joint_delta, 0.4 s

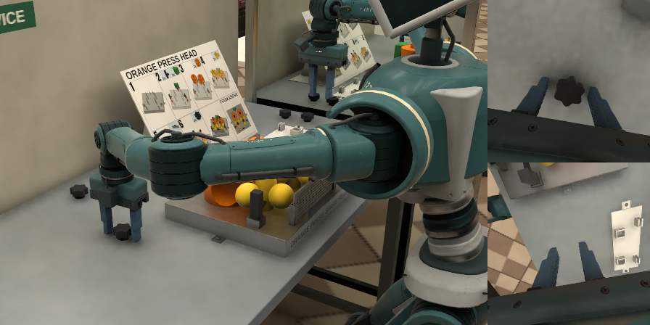R joints 123 59 -99 124 -65 97 -24, 338 -224 209, -1 0 -100, 100 -1 -1, 31. L joints 91 49 -101 81 -88 79 -53, 529 310 16, 0 0 -100, -100 -8 0, 60. Torso joints 364. Base. Camera -236 1103 644, 47 -79 -40, -86 -52 1

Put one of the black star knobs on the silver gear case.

L500500500500500500500460 B500500500
